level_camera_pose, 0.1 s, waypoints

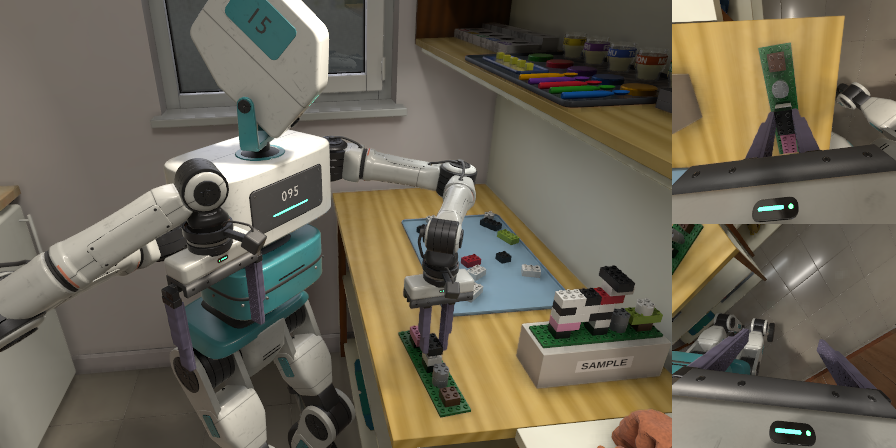R -187 512 627, 0 100 0, -64 0 -77, 128. L 189 704 827, 0 100 1, -98 0 -21, 30. Base. Camera 775, -1 45 89, 100 2 0
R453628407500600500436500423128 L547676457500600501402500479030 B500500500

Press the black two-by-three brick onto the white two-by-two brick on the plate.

L546679457500600501402500478020
